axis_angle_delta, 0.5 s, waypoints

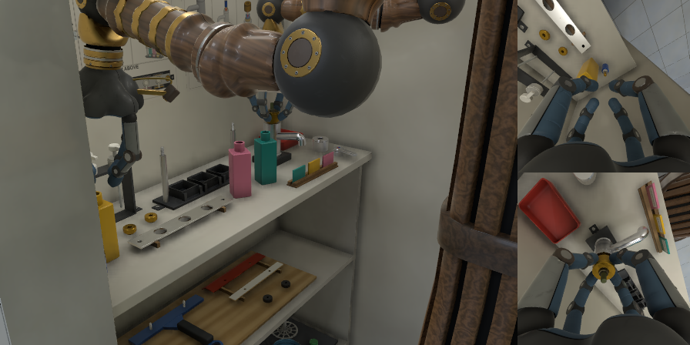R 617 -233 993, 0 0 -100, -27 96 0, 35, tips 0 -27 178, 27 1 179, 0 27 178, -27 0 178. L 468 403 1046, 8 10 -99, -97 -20 -10, 35, tips 0 27 179, 27 0 179, 0 -27 179, -27 0 179. Base. Camera -252 820 1354, 61 -70 -37, -75 -66 -1

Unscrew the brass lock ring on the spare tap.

right position: 0.0 -0.1 0.1; rotation: 0.00 0.00 1.00 25.4; gripper: 2.0; thumb: 0.0 3.3 -2.1; index: -4.7 -0.1 -3.4; middle: 0.1 -4.5 -3.2; ring: 4.3 0.0 -3.1
left position: 0.0 0.0 0.0; gripper: 3.5; thumb: 0.0 0.0 0.0; index: 0.0 0.0 0.0; middle: 0.0 0.0 0.0; ring: -0.1 0.0 0.0
base: 0.0 0.0 0.0
